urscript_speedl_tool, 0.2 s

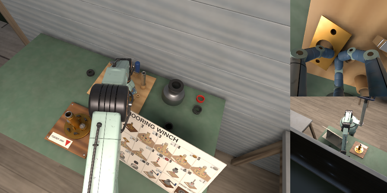R -75 844 509, 1 100 -3, 47 2 88, 6, tips 0 -18 133, 7 4 132, -6 4 132. Base. Camera 867, 3 86 51, 100 -4 0

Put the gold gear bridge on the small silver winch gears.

speedl(in_tool([-0.020, 0.040, -0.048, -0.10, 0.05, -0.13]), a=5)
rq_move(255)
set_thumb([0.000, 0.008, 0.001])
set_index([-0.014, -0.008, -0.004])
set_middle([0.013, -0.006, -0.007])
set_base([0.000, 0.000, 0.00])
